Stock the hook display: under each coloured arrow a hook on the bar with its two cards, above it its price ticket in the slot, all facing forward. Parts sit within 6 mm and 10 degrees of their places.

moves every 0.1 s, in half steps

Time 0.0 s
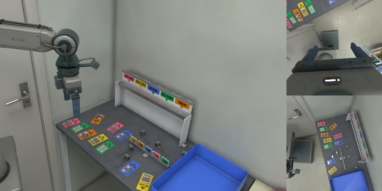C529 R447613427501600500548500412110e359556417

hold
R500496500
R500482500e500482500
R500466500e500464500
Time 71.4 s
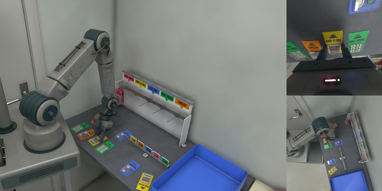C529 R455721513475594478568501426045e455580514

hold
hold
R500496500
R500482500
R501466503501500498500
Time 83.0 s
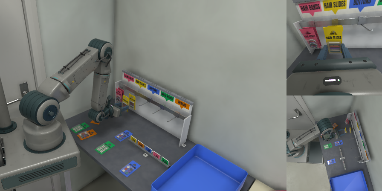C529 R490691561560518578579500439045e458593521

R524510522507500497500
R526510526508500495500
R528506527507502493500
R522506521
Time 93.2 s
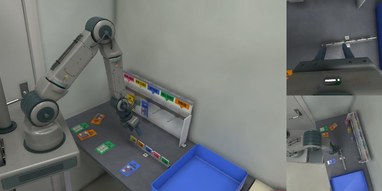C529 R508698501537591517568485428055e463560488

R482512382461496546500
R483514381464496546500
R483514385469496545500
R483514389474498545500
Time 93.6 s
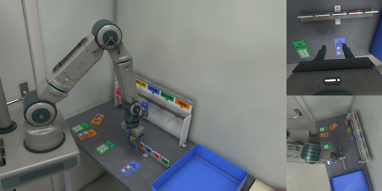C529 R505701475505600493574492433055e471560472

R485522408476500542500
R488540433475500536500
R492548460480500528500
R497544482487500517500
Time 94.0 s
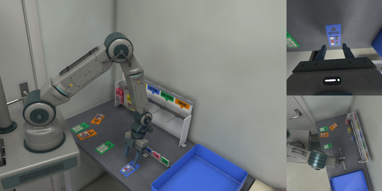C529 R503709462481595477575499434055e483570468

R498530492492500509500
R499514497
hold
hold
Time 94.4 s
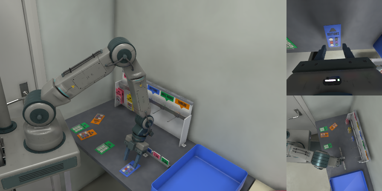C529 R503712461478594475575500434055e486575470

hold
R501510503
R501520503
R500526500
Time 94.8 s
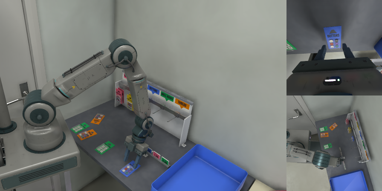C529 R503715462478594475575499434055e487576471

R500530500
R500528500
R500524500498498499497
R500512500498498499496
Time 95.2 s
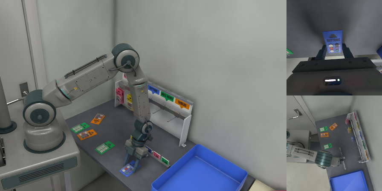C529 R503721462479594474576499435051e489581472

hold
R500500500500502500497
hold
R500500500500500500497
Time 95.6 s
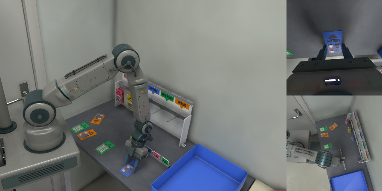C529 R503721462479594474575499434045e489582473

hold
R500500500500500500497
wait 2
R500496500
R500482500
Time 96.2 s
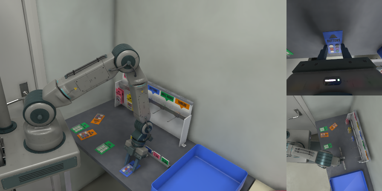C529 R503720462479594474575499434044e489582473

R501466503
R502454515504498493500
R505450537510498485500
R510454566518500471500
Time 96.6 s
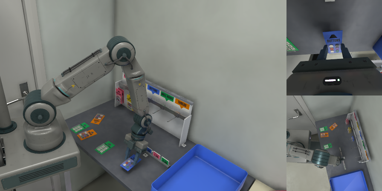C529 R504711466484596477576497435044e483573472

R513458591527500461500
R513460606533500455500
R512460612537502453500
R508462614543502451500
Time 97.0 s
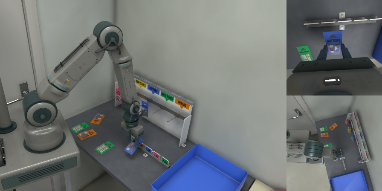C529 R506702488516599501573489433044e470561479

R507462616547502452500
R504462616552502452500
R500464616556500453500
R494468614559494452500
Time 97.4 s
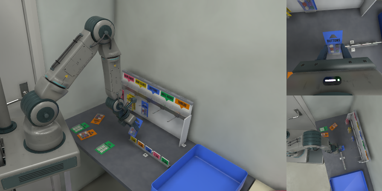C529 R506694514549580536568491428044e463561489

R490470610561490453500
R495476597556490460500
R505484581546490468500
R515494559531494477500
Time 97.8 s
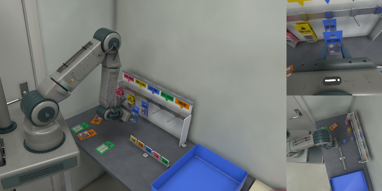C529 R505689535563542565572499431044e469576500

R521498537519498486500
R515500517
R507500504
hold
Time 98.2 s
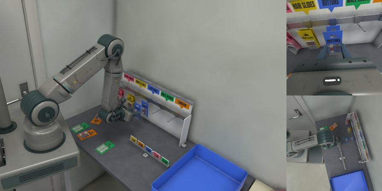C529 R508688540565532569573500431044e472582502

hold
R507504507501498498500
R516508515502498497500
R520510520502500497500
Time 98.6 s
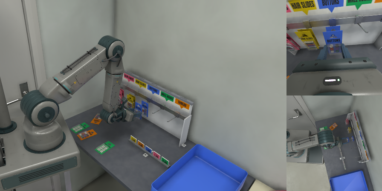C529 R510689542565531570573500432044e472583502

R521510523505500496500
R523508527506500494500
R526506526507500493500
R520506520
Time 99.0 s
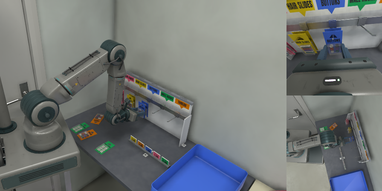C529 R515691548566525571573500432044e474588504

R513508513504500498500
R506506506
R502502501500500500500
hold
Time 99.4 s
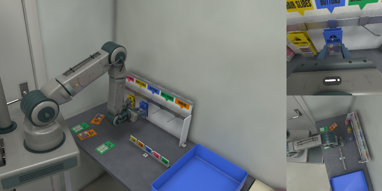C529 R516692549566524571573500432044e475591505

hold
R500500500500500500511
hold
hold
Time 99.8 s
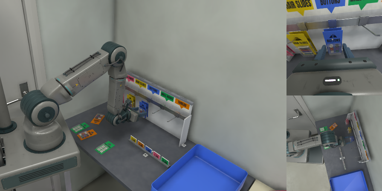C529 R516692549566524571573500432055e475590505

hold
R498498499
R487498487
R473498471497500501500
R456504453488500511500
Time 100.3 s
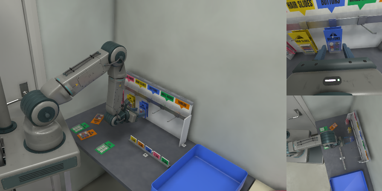C529 R513692546566525571573500432055e475590505

R442512439475500524500
R430522427456500539500
R423530420443500549500
R416532416439500556500
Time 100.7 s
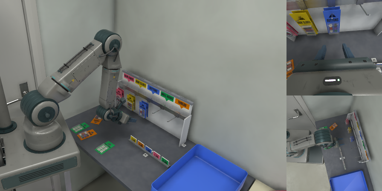C529 R499696531555560558573499432055e468573499

R415528413436498559500
R415522413435498558500
R415516413435498558500
R417510419437498557500
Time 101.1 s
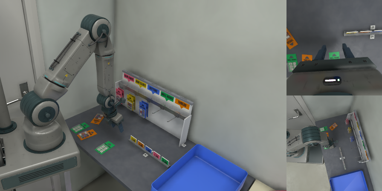C529 R481701512521596520575498434055e457559491

R425508424441498555500
R442522439448498548500
R459540457458498540500
R477546476470498528500
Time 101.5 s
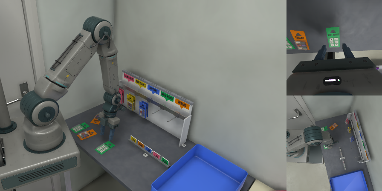C529 R468707499486598482576499435055e461564495

R492540490482500517500
R498524496492500509500
hold
hold
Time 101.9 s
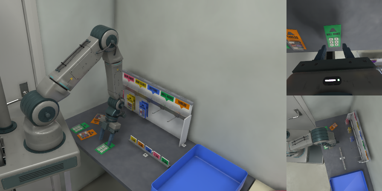C529 R467712497478594474577500436055e466571499

hold
R499510502
R499520502
R502528501
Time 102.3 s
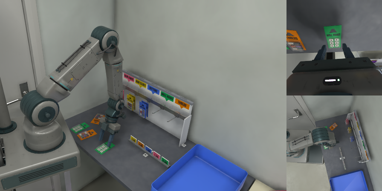C529 R467714497478594474577500436055e466573500

R502530501
R500528500
R498524499501502498497
R500512500
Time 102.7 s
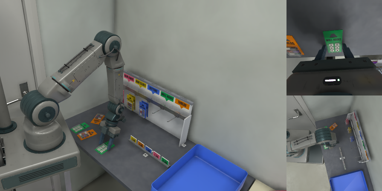C529 R467721498479594475576500435052e469579503

R500504500500500500497
hold
R500500500500500500497
hold
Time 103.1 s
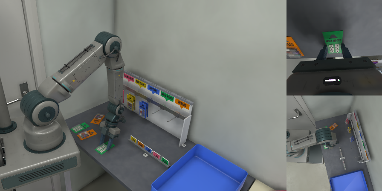C529 R467721498479594475576500435046e469579503

R500498500500500500497
hold
R500498500
R500482500
